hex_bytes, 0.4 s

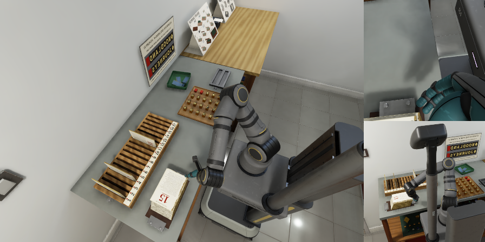R 7 784 265, -76 65 9, 62 67 41, 22, tips 13 22 104, 18 57 105, 3 57 106. Base. Camera 887, -3 81 59, 100 4 0

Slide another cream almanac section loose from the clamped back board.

8705D1A6B6CB52A6DEB8D800800800800800800800800800800800800
